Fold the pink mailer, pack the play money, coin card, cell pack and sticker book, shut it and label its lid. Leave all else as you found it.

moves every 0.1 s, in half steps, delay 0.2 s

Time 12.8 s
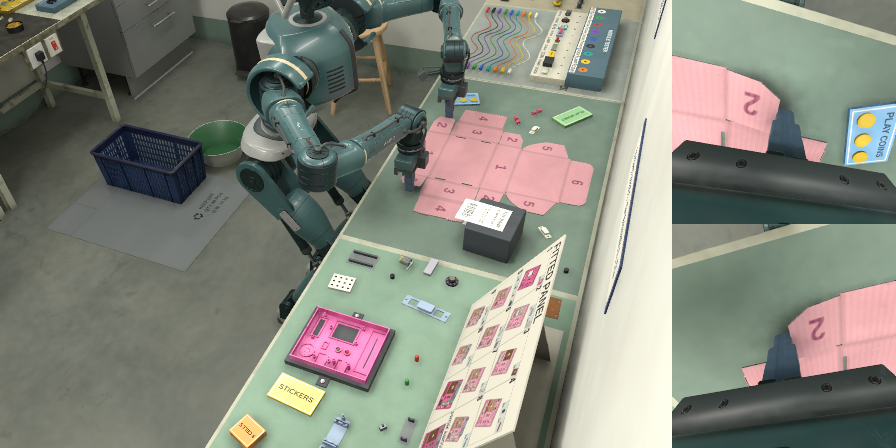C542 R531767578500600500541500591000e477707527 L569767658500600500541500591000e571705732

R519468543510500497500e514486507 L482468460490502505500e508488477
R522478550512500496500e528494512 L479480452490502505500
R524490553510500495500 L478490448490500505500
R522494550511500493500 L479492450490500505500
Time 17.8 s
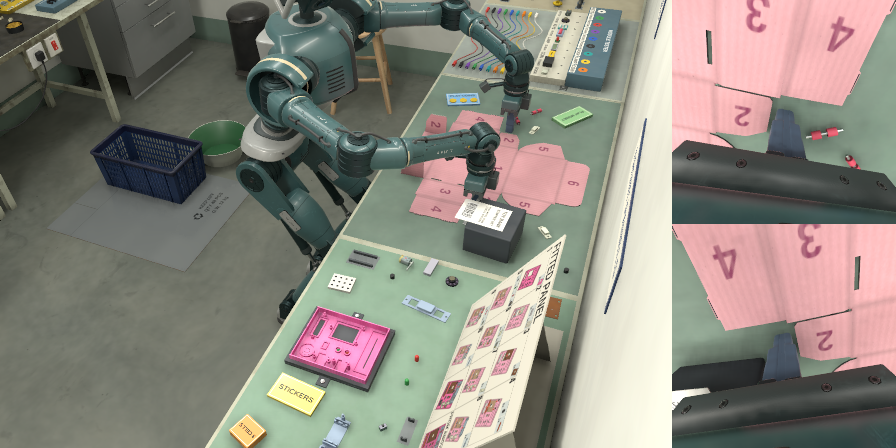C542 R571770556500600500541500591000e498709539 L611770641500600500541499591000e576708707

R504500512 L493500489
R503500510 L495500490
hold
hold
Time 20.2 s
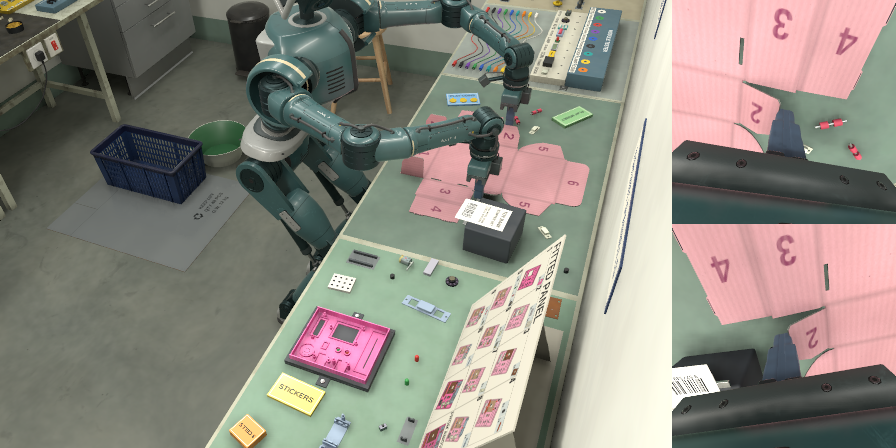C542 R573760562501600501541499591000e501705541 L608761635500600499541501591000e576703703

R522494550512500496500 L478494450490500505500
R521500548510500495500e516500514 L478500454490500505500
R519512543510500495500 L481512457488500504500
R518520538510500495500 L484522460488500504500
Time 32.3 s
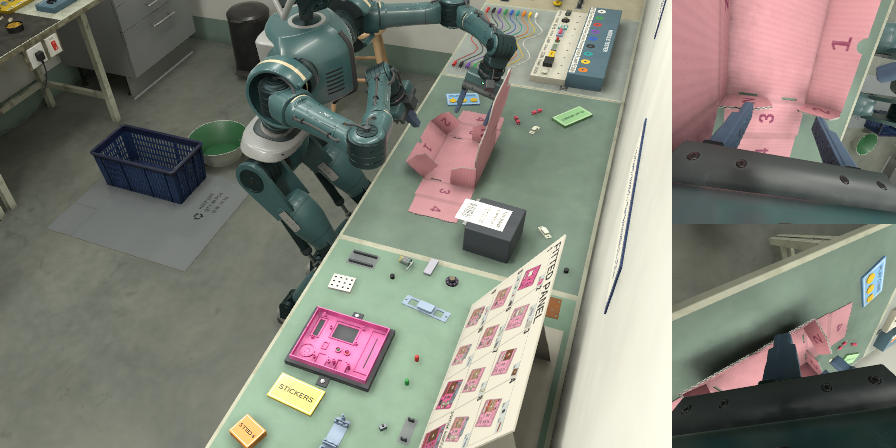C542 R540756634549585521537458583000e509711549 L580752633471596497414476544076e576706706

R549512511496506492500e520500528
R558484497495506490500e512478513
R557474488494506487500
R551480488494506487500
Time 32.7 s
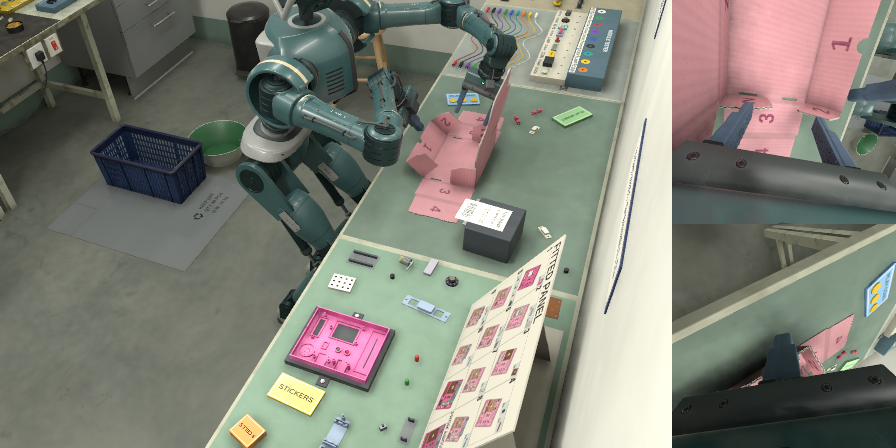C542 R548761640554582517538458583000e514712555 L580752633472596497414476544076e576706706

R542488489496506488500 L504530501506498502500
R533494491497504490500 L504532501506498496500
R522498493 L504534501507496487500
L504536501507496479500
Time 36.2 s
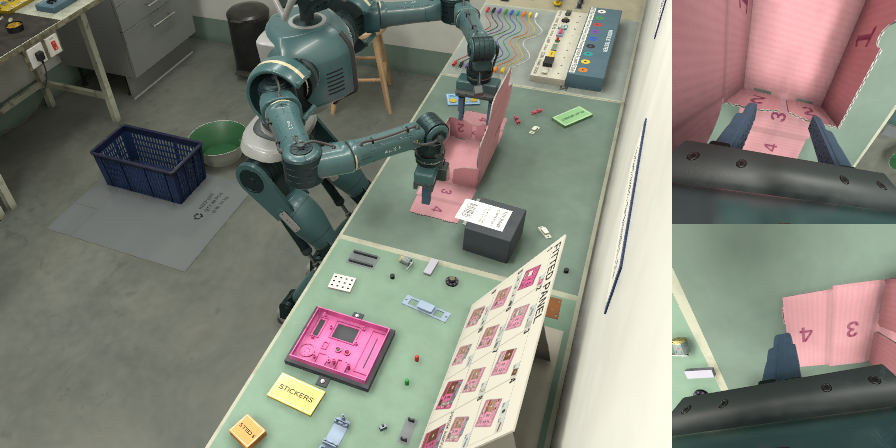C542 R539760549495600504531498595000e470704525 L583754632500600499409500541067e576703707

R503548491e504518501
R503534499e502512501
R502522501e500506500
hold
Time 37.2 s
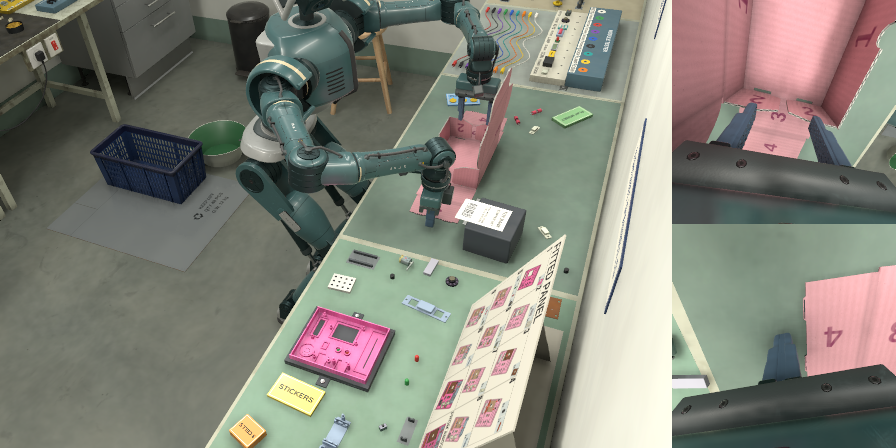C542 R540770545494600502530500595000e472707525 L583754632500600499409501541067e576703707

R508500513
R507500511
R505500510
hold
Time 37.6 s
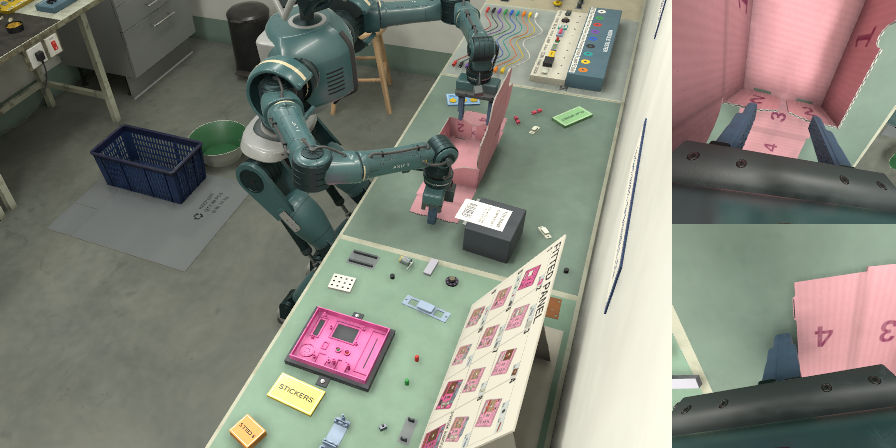C542 R542770548494600503531499595000e474707526 L583754632500600499409501541067e576703707

hold
R502502501
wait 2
R504502501
R503502503
hold
R503502503
hold
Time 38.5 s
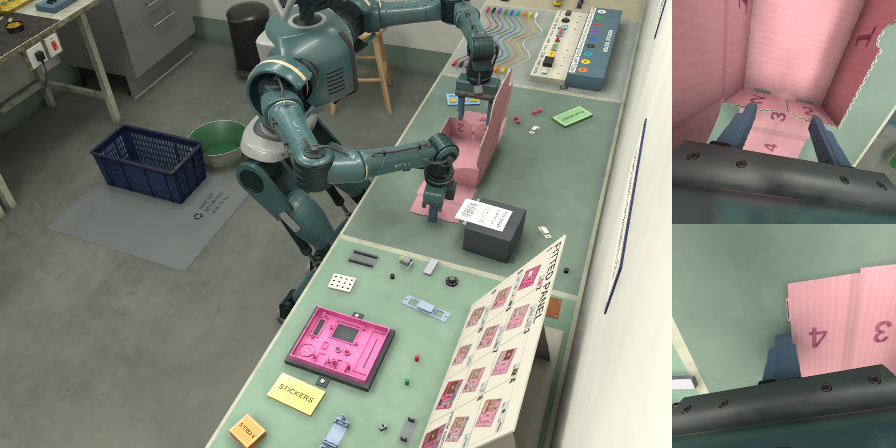C542 R542770549494600503531499595000e474707526 L583754632500600499409501541067e576703707

hold
R502500505
R504500506501500498500
R504498506495498485500
R504494506489498473500
R502490505486500467500
R504490506486500467500
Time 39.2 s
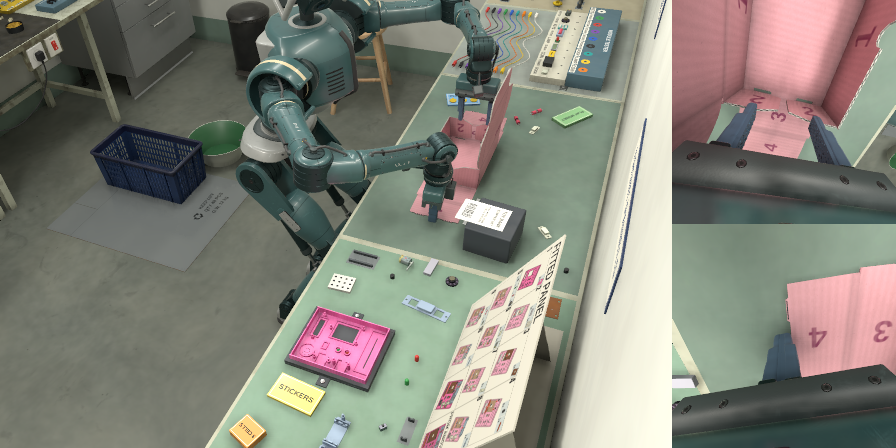C542 R542769549501600499531501595000e470707525 L582754632500600499409501541067e576703707

R504492508489506466500
R504492508494514470500
R504490508501522479500
R504490508508530488500 L494538506502500501500
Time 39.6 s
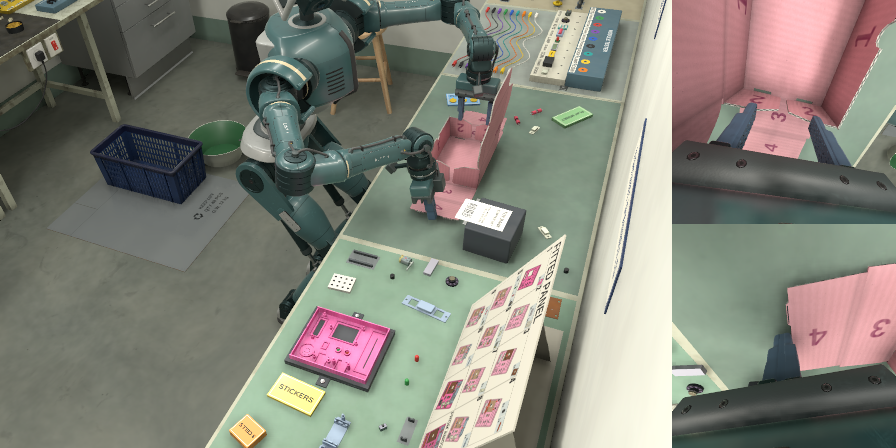C542 R543767549525596487535503594000e461708523 L582754632500600499409501541067e576703707

R502490507511534493500e500494500
R501486509512532496500
R500474511508518496500
R504462514
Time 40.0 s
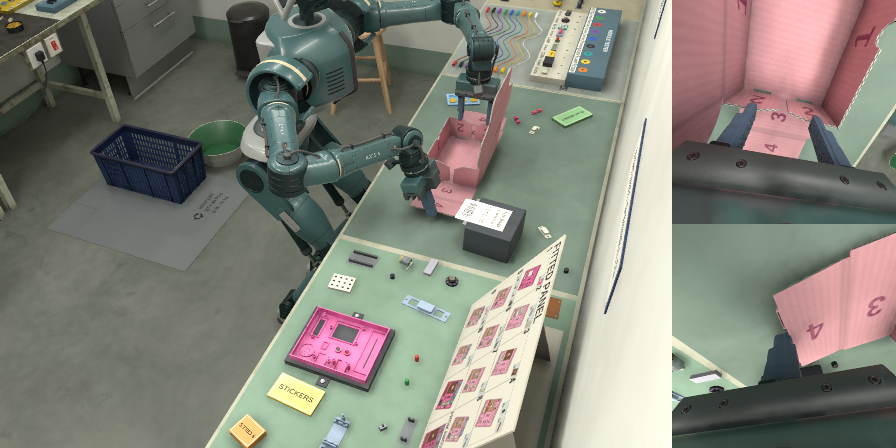C542 R542765550529594485556496583000e460707523 L582754632500600499409501541067e576703707

R512452519498494495500
R522444527493488491500
R532438537489484490500
R537438545487482489500
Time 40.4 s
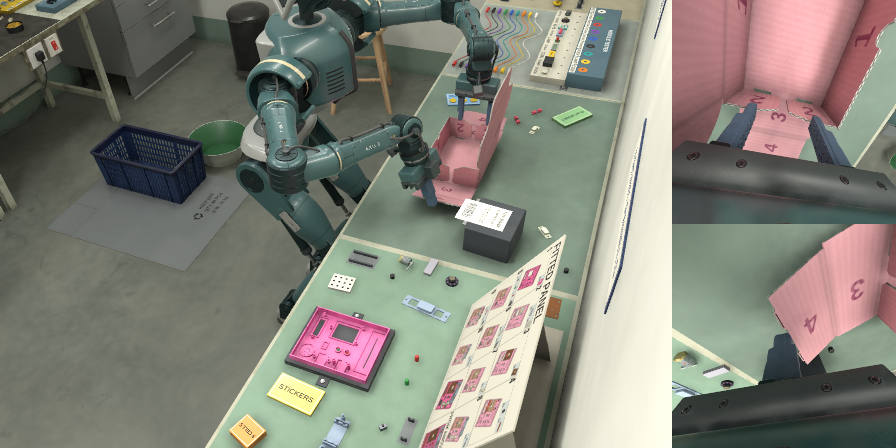C542 R544756553532593484557494582000e462704524 L582754632500600499409501541067e576703707

R540446550485484488500e548470513
R538456549487486489500
R527476531492490493500
R511494510
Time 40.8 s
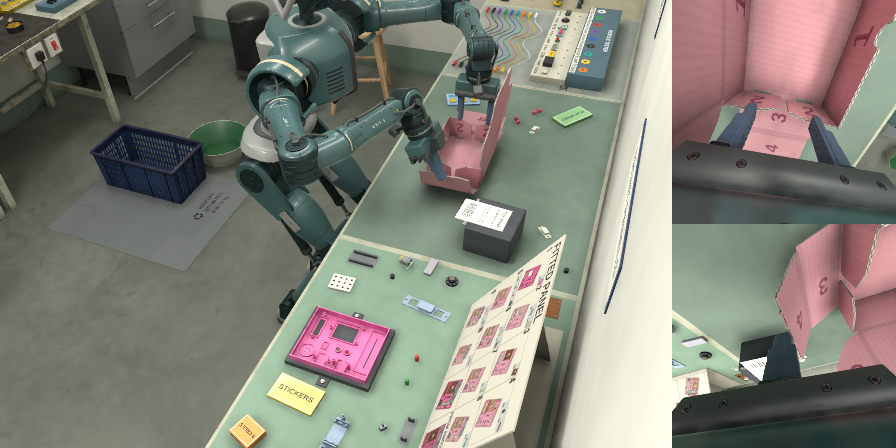C542 R551743562542588479547499588000e472698526 L582754632500600498409501540067e576703707

hold
hold
R511500510499500497540
R520498520498500493540
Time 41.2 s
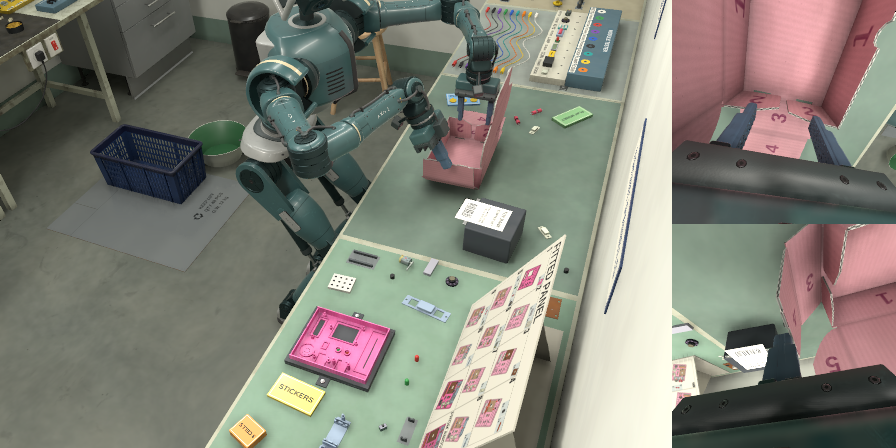C542 R553741565544587478544500590000e473698526 L582754632500600498409501540067e576703707

R529496527497500490540
R531496532494498492540
R532498537496498494540
R529504538498500495540
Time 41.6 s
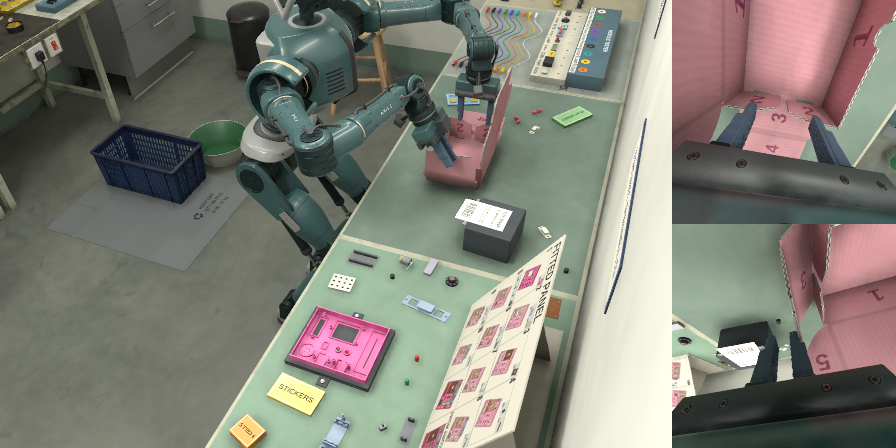C542 R557740569549584477544500590025e480698529 L582754632500600498409501541067e576703707

R525514538
R521524537
R517536529e529508514
R513544524
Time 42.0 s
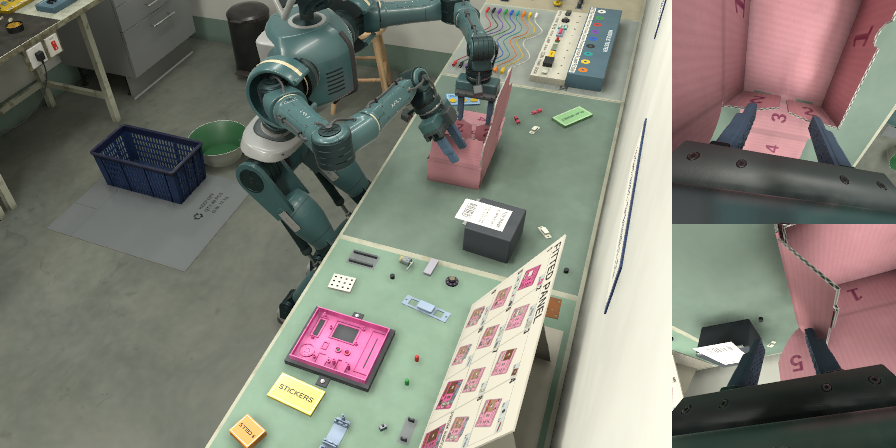C542 R562741578552582475544500590061e489699533 L582754632500600498409501541067e576703707

R510552514
R506560506
R502562501
R500562500
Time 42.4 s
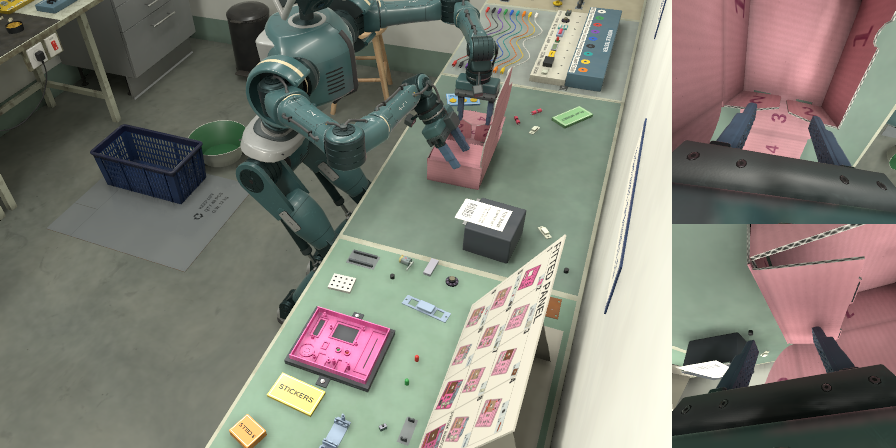C542 R565751582552582475544500590070e493703535 L582754632500600498409501541067e576703707

R501554498e502518501
R501542496e503512503
R501522498
hold
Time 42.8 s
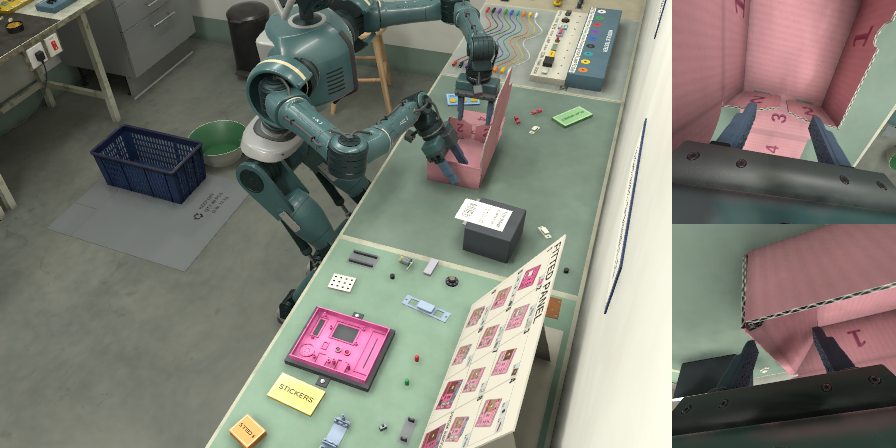C542 R565763582552582476543499590070e493708535 L582754632500600498409501541067e576704707

R503504499
hold
hold
R503502499500500500460
R503502499500500500460
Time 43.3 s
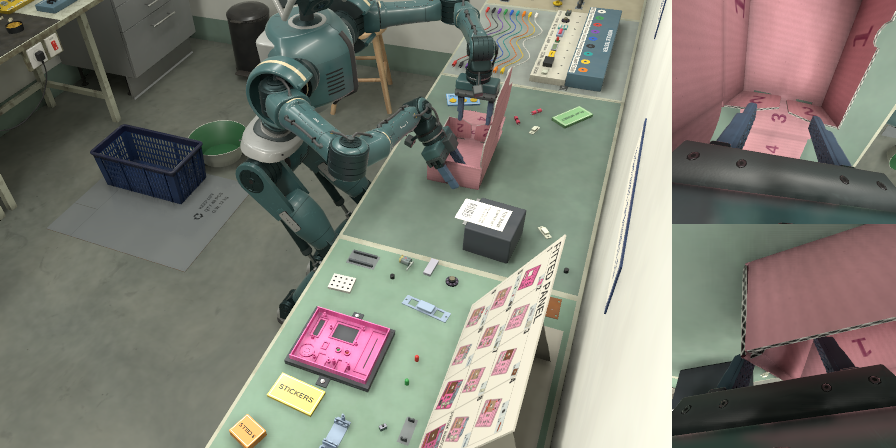C542 R565764582552582476543499590070e493709535 L582754632500600498409501541067e576703707

R503504499497500501460
R501504498497500501460
R501502498500500500460
R501502498500500500464
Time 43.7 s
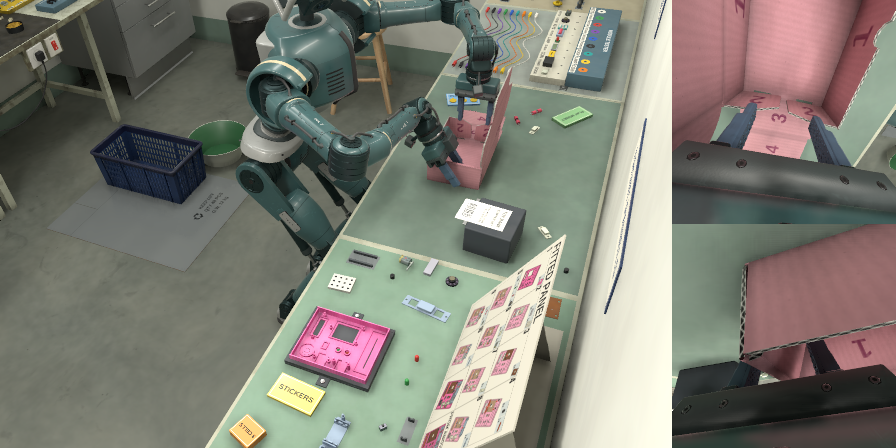C542 R565765582552582475543500590043e493709535 L582754632500600498409501541067e576703707

hold
hold
hold
hold
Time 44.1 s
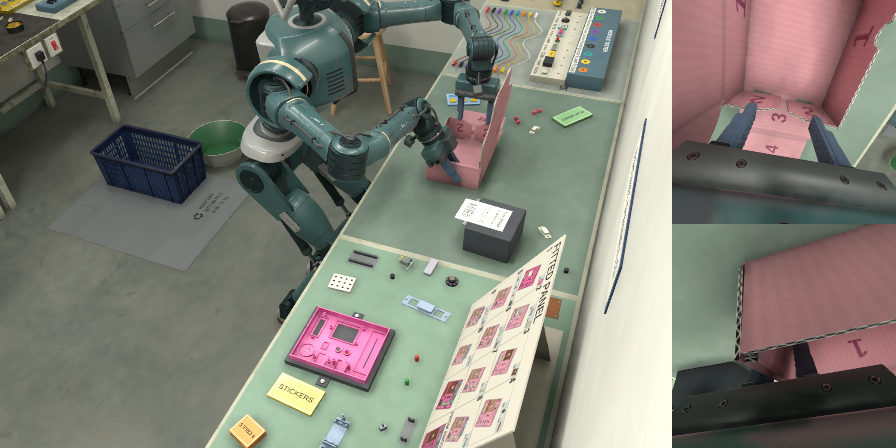C542 R564764582553581476543499590010e492709535 L582754632500600498409501541067e576703707

R504504501499502502500
hold
R506502502501502503497
R506500502
R506498502500502500504
hold
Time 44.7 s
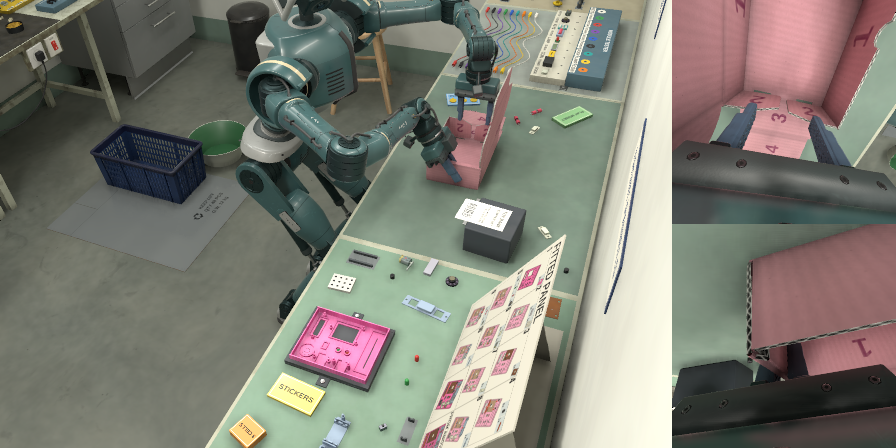C542 R564764582552582475542500591009e493709535 L582754632500600498409501541067e576703707

R506496502
hold
hold
hold
R506506502502504501500 L496522505504502501460
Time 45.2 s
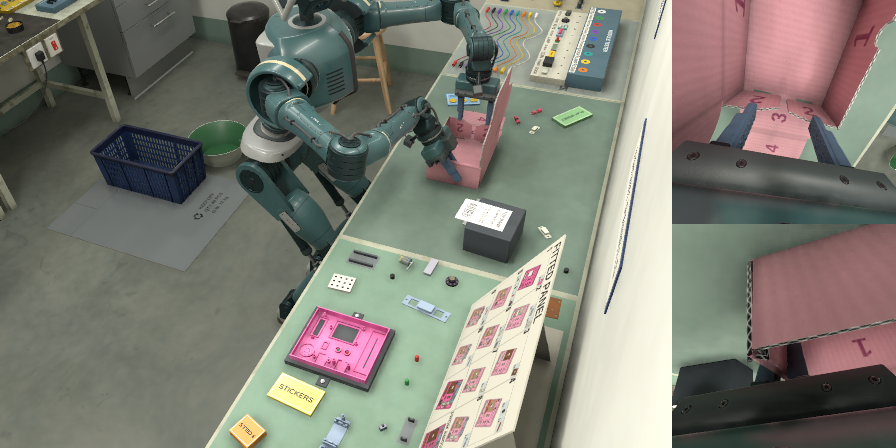C542 R564764582552582475542501591009e493708535 L582754632500600498409501541067e576703707

R506512502 L495504507504504501460
R504516501 L504478512501512498460
R502524501 L514458520499524497460
R500532500 L522464529500540500460e497480527
R500540500 L525482537500550500464e496488535
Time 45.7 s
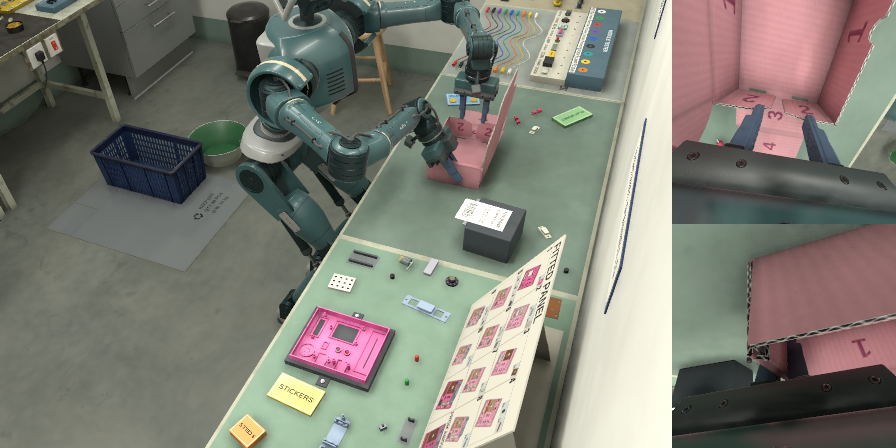C542 R565764582552581475543500590009e493709535 L582750634500600500412500547041e576701709

R500544500 L530490540500554500500e495494538
R500544500 L528492540500556500500
R500542500 L528494540500556500500
L526498539501556503500
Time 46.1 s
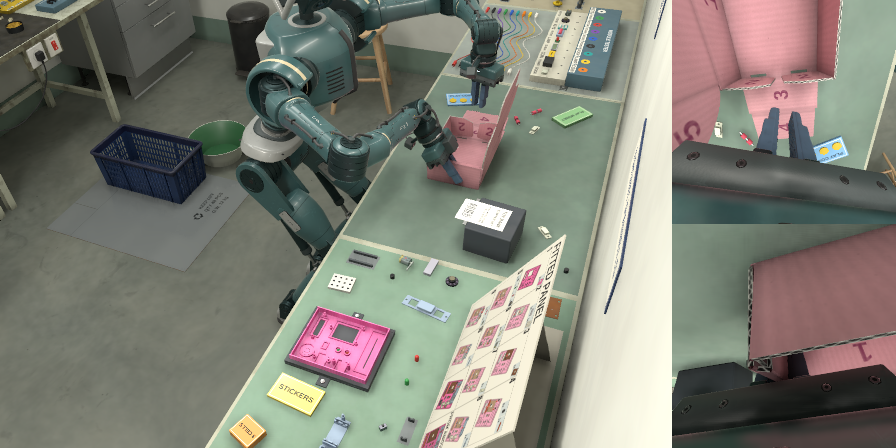C542 R565766582553581475543500590009e493710535 L588745642500600499435501576005e575700717

R500540500 L526508539501556503500
L525516537499556502500
L525524537501556503500
L523530536501556504500
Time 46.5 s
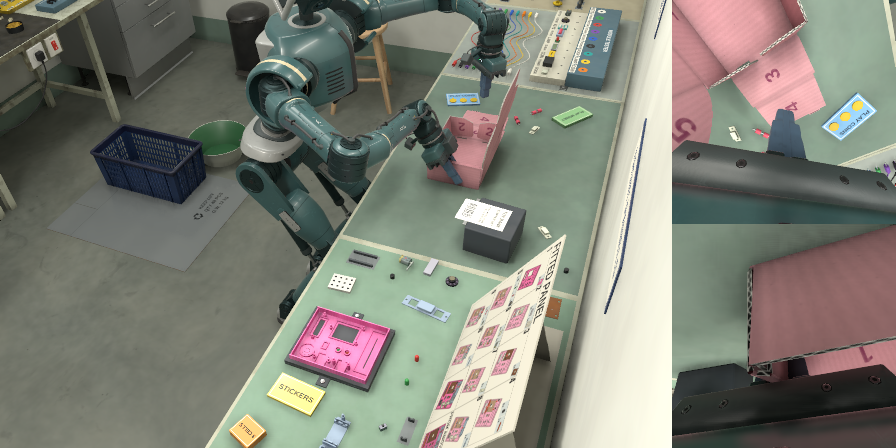C542 R565766582552581475543500590009e493710535 L593745651499600500473500596000e574702724

L521534535501556504500
L521534535501554504500e491506525
L523534536501556504500
L521536535501554504500
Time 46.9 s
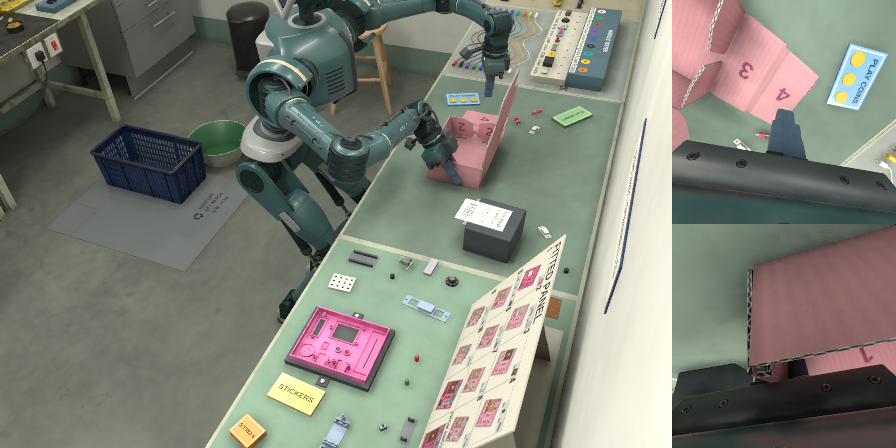C542 R565766582552581475543500590009e493710535 L597751660497600501516500599000e572704729

L517548529501546504500
L515556522501536504500
L511552512499520502500
L506542502
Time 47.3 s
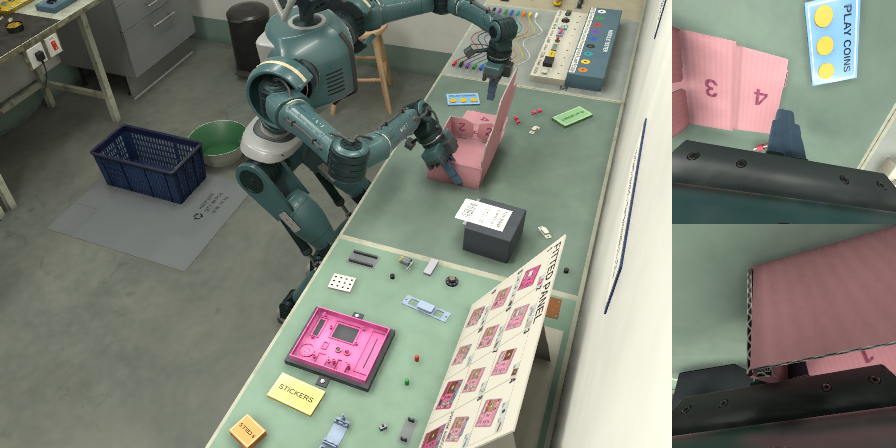C542 R565766582552582475543500590009e493710535 L601760667494600502551501586000e571708733

L503524499
hold
hold
R500526500 L503508499
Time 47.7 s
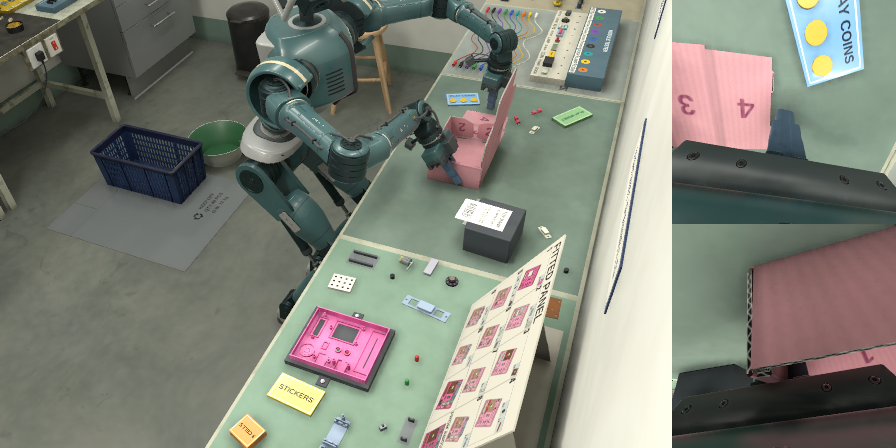C542 R565766582552582475543500590009e493710535 L602767668494600502555501583000e571711733

R500516500 L503516499
R500514500 L503518499
L501514498
L500510500
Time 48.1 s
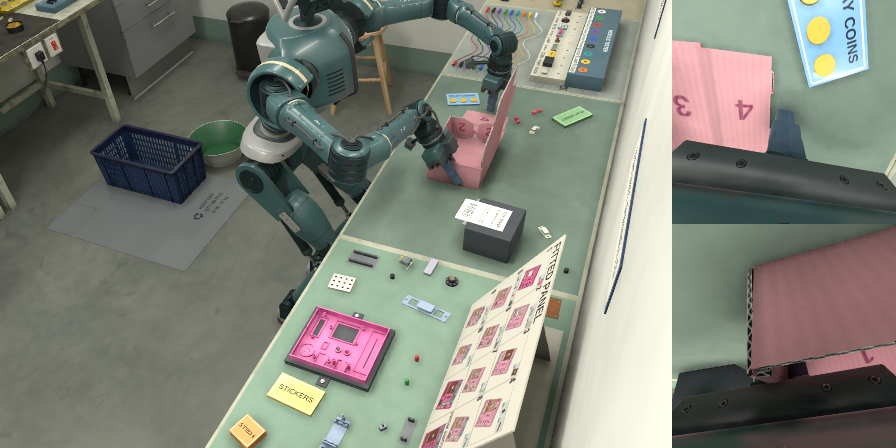C542 R565766582552582475543500590009e493710535 L602770668494600502555501583000e571712733

hold
R500514500500500500500
hold
L500506500
L500504500
L500500500502498501500
L497500497
L496500492
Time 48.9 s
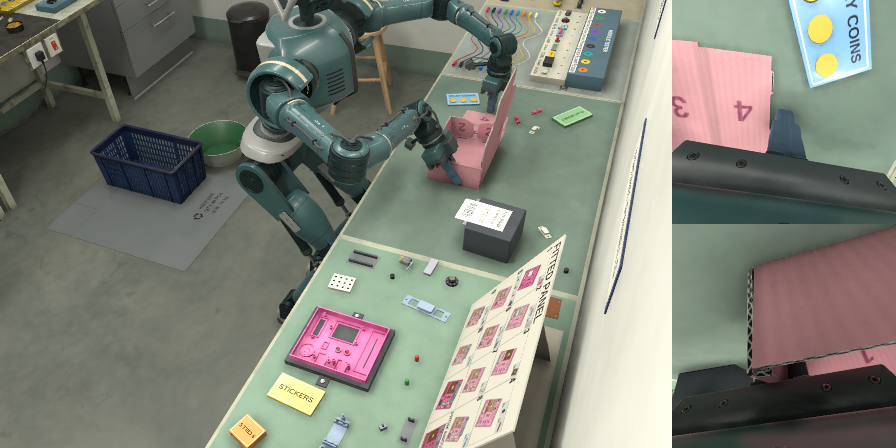C542 R565766582552582475543500590009e493710535 L602770668494600503555501583000e571712733

L497500490
L498500489
L498502493
hold
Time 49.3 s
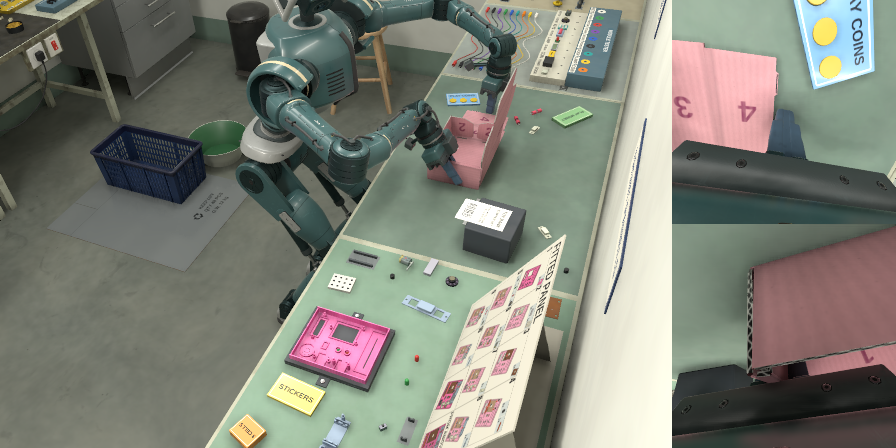C542 R565766582552582475543500590009e493710535 L601770667494600503555501584000e571712732

hold
L498502495499500502500
L498502495498500499500
L498498495492500487500
L498496495486500474500
L498492493484500469500e481490542
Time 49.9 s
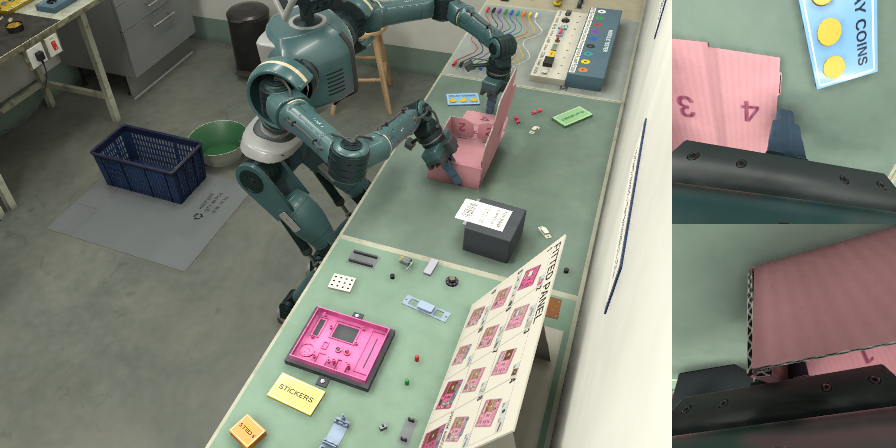C542 R565766582552582475543500590009e493710535 L601770666496600503554500584000e571712733

L498492493484500469500
L496492492483494471500
L494492492482486474500
L496490492484478486500
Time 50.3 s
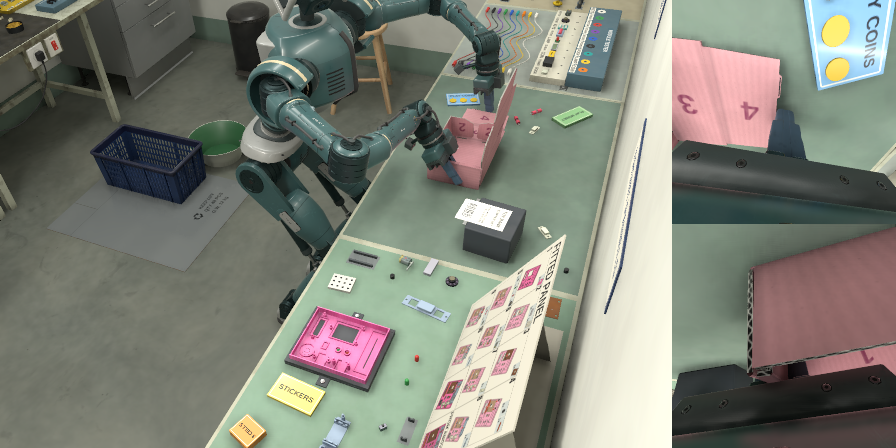C542 R565766582552582475543500590009e493710535 L601768666520598492552497585000e566711743

L496490492485470499500
L496490492487466506500
L496486494489468507500
L494474494492482504500
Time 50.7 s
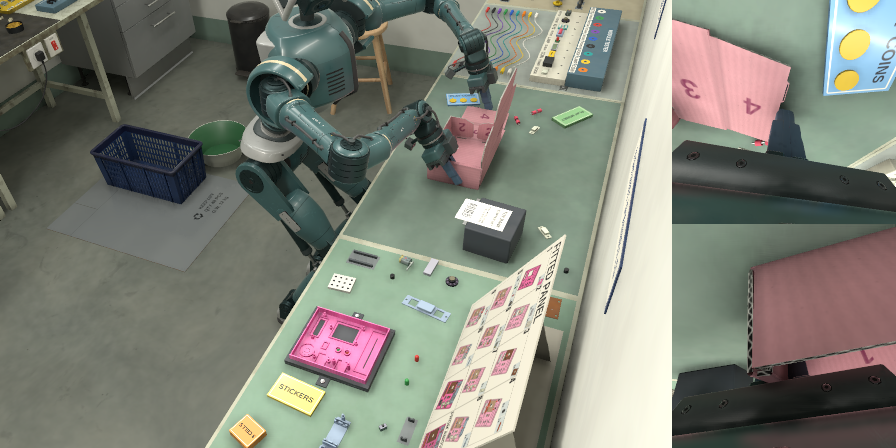C542 R565766582552582475543500590009e493710535 L600766666530595487534502594000e565711745

L491462488496496499500
L493450478498506493500
L493444466498512489500
L491440452499516485500
